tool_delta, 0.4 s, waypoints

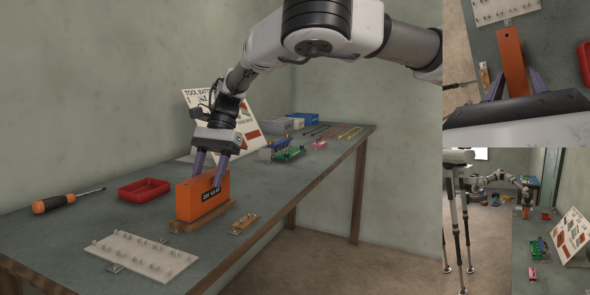R -36 241 741, -26 88 -40, -85 0 53, 50. Base. Camera 323, 0 22 98, 100 1 0

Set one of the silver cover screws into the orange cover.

R527495448
